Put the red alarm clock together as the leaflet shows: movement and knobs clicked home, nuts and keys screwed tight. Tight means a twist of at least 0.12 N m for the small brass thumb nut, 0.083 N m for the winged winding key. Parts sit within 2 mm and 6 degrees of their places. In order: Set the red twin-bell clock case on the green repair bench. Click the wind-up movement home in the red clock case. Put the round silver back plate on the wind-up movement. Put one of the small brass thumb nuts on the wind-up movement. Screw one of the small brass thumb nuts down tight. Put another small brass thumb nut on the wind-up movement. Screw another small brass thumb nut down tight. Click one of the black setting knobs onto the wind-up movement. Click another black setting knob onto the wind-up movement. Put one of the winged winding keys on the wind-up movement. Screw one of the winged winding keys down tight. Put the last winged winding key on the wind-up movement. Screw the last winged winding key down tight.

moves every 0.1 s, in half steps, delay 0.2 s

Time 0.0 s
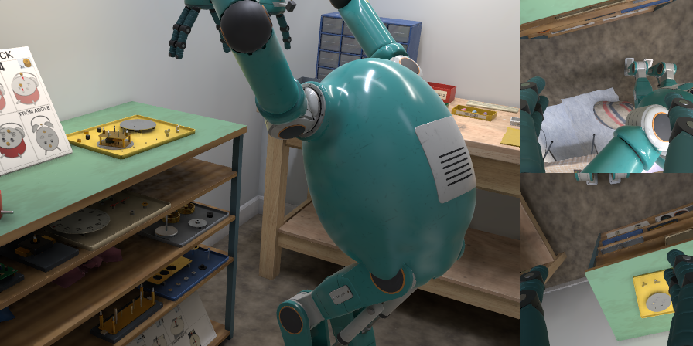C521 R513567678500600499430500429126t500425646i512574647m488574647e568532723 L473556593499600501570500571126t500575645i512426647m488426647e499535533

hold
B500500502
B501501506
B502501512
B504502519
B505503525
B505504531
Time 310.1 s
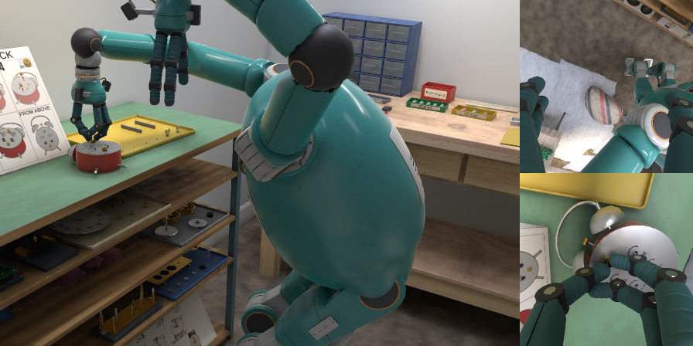C521 R402621618500600500579500439000t500496643i512512643m488489626e450574674 L470556498499600500511500599126t500575645i512426647m488426647e527535466

R499512504500612500500
R499512504500612500500e501496504
R501512504500612500500e503494506
R502512502498612500500e501498506
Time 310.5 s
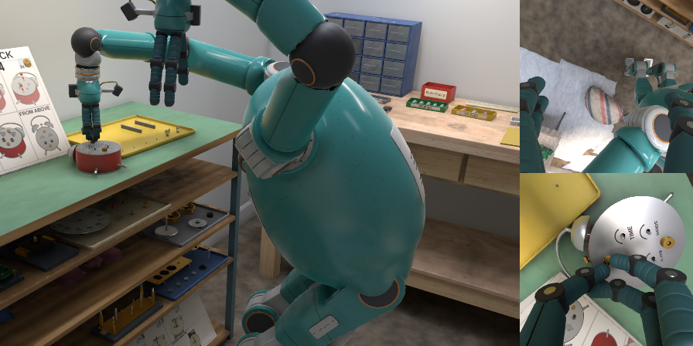C521 R402621619500600500509500400000t500496643i512511643m488489626e450573675 L470556498499600500511500599126t500575645i512426647m488426647e527535466

R504512503498612500500e503500506
R504512501500612500500e503496504
R504512501500612498500
R504512499500612500500
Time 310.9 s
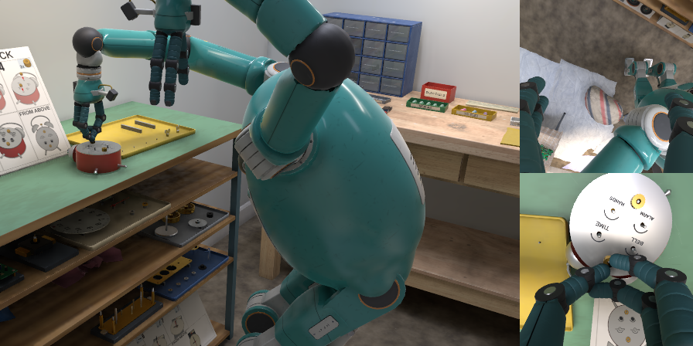C521 R403621620500600499441499419000t500496643i512512644m488489626e451571677 L470556498499600500511500599126t500575645i512426647m488426647e527535466

R504512499500612500500
R504512497498612500500e502496502
R504512497498612500500e502494502
R503510494500612498500e501490496
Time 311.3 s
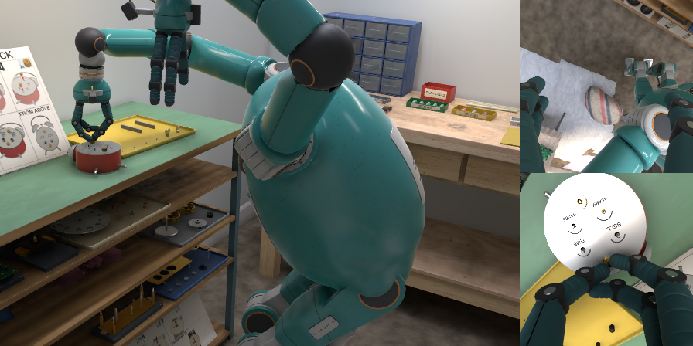C521 R404621620500600500400500498000t500496642i512512644m488489626e452570678 L470556498499600500511500599126t500575645i512426647m488426647e527535466

R501510494500612498500
R501510494500612500500
R499510494500612500500
R499510494498612500500e499490494
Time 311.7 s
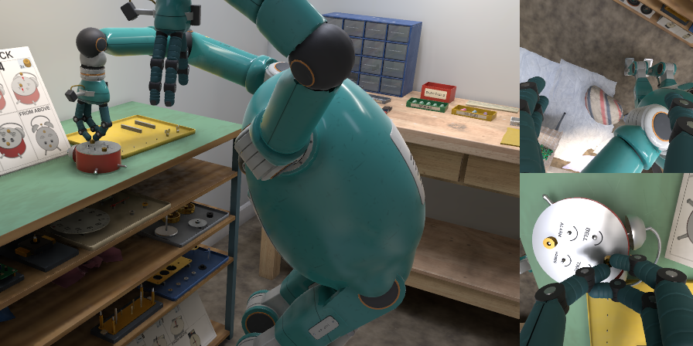C521 R405621619500600500424500565000t500496642i512512644m488489626e452568677 L470556498499600500511500599126t500575645i512426647m488426647e527535466

R497510494498612500500
R497506494498612498500
R495502493500604498500
R497502496500566500500
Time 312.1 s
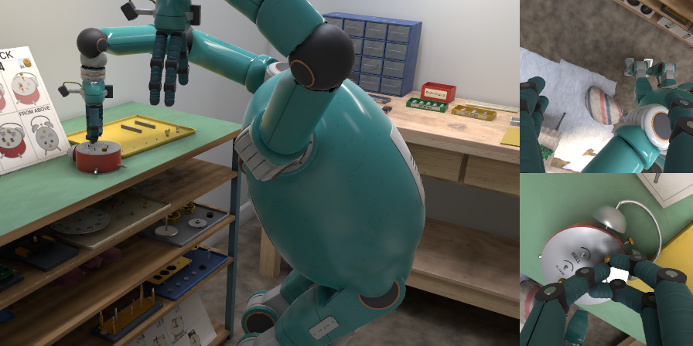C521 R405621618500600500506500600000t500496642i512512644m488489626e452566676 L470556498499600500511500599126t500575645i512426647m488426647e527536466

hold
R500502500498506500500
hold
hold
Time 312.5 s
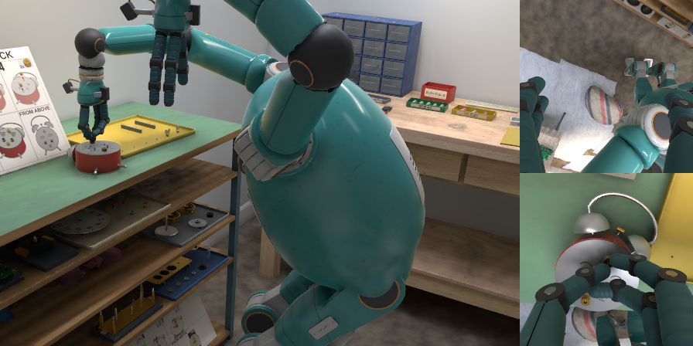C521 R405621617500600500535500594000t500496643i512512644m488489626e452566675 L470556498499600500511500599126t500575645i512426647m488426647e527536466

Rt500507495i500494496
Rt500479503i500510500
Rt500478503i500514500
Rt500478504i500517502
Rt500498501i500504503
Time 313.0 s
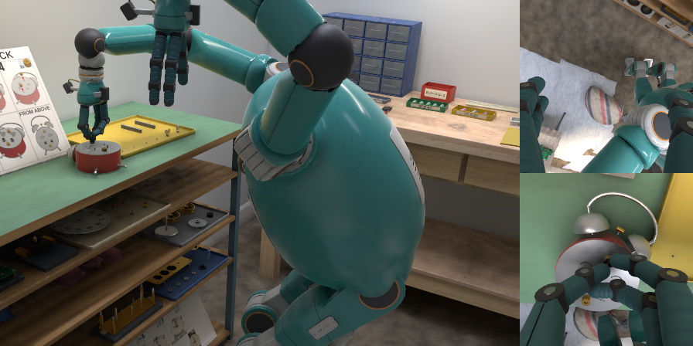C521 R405621617500600500535500594001t500484644i512517643m488486625e452566675 L469556498499600500511500599126t500575645i512426647m488426647e527536466

Rt500511497i500495502
Rt500523491i500490501
hold
Ri500495501
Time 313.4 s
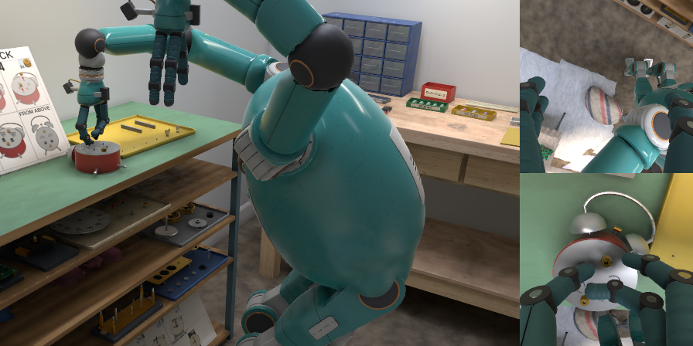C521 R405621617500600499535501594003t500484644i512522646m488486625e452566675 L469556498499600500511500599126t500575645i512426647m488426647e527536466

hold
hold
hold
Rt500509499
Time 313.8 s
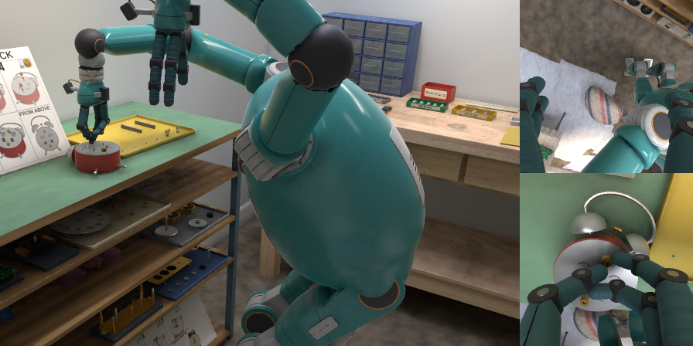C521 R405621617500600499535501594000t500494640i512515647m488488625e452566675 L469556498499600500511500599126t500575645i512426647m488426647e527536466

Rt500495503i500499500
Rt500493502i500498499
Rt500493501i500497499
Ri500499499
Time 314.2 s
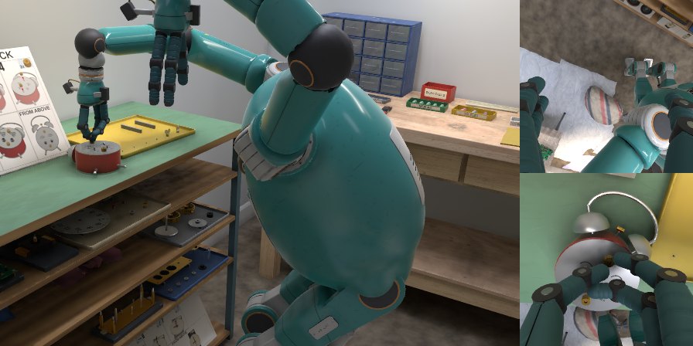C521 R405621617500600499535501594000t500493642i512515647m488488626e452566675 L469556498499600500511500599126t500575645i512426647m488426647e527536466

Ri500499500
Rt500497502
Rt500496502
Rt500497502
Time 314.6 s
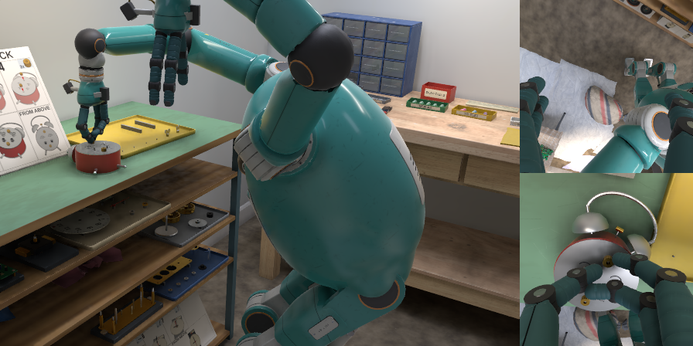C521 R405621617500600499535501594000t500483645i512515647m488486624e452566675 L469556498499600500511500599126t500575645i512426647m488426647e527536466

Ri500499500
hold
Rt500499501
R500498500
R500492500
R500488500500492500500i500499499
R501488504502454500500e502492500
R501492510502412500500e501500504
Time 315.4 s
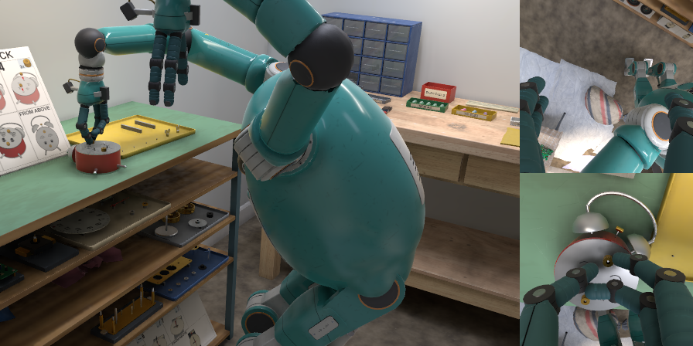C521 R405620617500600499535501594001t500482646i512514647m488486624e452565675 L469556498499600500511500599126t500575645i512426647m488426647e527536466

R499498510502392500500i500501501e501506506
R499502508502388498500i500501501e499510504
R497500506500388498500e498512502
R497500504500388500500
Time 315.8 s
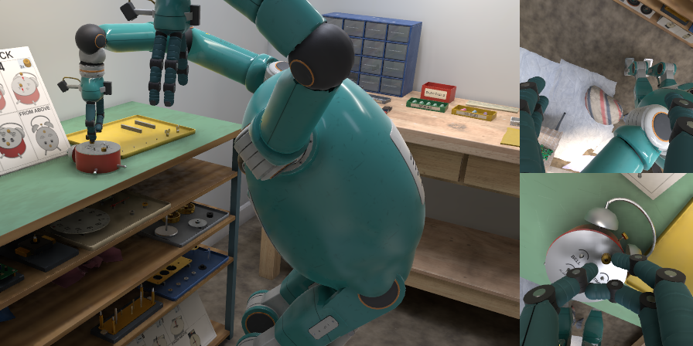C521 R405619619500600501462499593001t500482646i512515647m488486624e452566676 L469556498499600500511500599126t500575645i512426647m488426647e527535466

R496500503500388500500
R494498503500388500500e498502498
R494502501500388498500
R494500501500388500500
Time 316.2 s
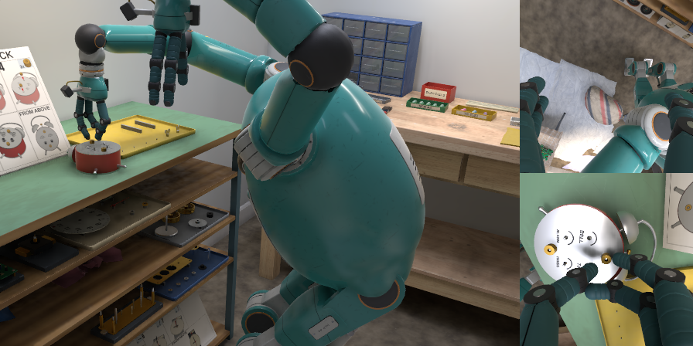C521 R404619620500600500410500544001t500482646i512515647m488486624e452568676 L469556498499600500511500599126t500575645i512426647m488426647e527536466

R494500499500388500500
R494500497502386500500e497508496
R495500495502388500500
R497500496500388500500
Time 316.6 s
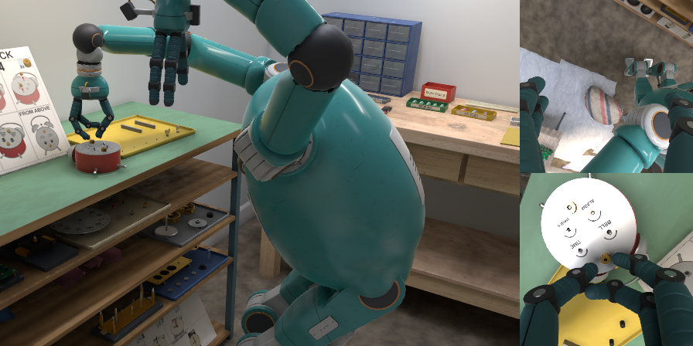C521 R403619620500600500407500463001t500482646i512515647m488486624e451570676 L470556498499600500511500599126t500575645i512426647m488426647e527535466

R499502496500388498500e499502496
R499500496500388500500
R499500494500388500500
R501502494502388500500
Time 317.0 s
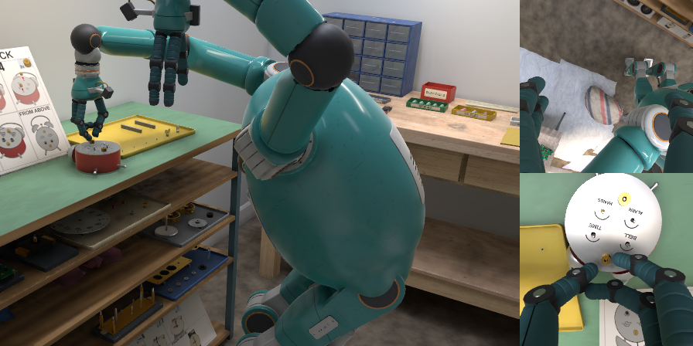C521 R402619619500600500475500403001t500482646i512515647m488486624e450571675 L469556498499600500511500599126t500575645i512426647m488426647e527535466

R501500494502388500500e497502496
R503500494500388500500
R505500495500388498500
R504500497500386498500
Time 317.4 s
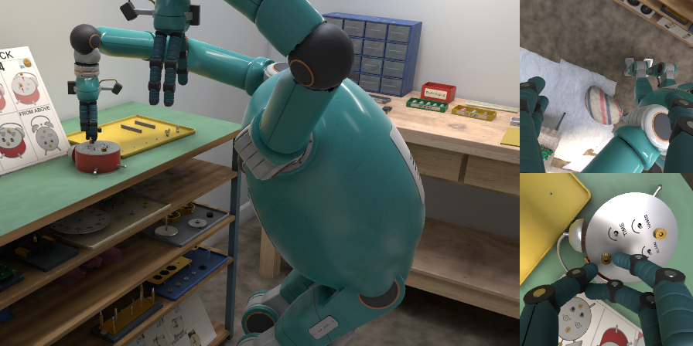C521 R402619618500600500546501411001t500482646i512515647m488486624e449573674 L469556498499600500511500599126t500575645i512426647m488426647e527535466

R504500499500388500500e500504502
R504500499500390500500
R506498499502388500500
R506500501500388500500e501502504
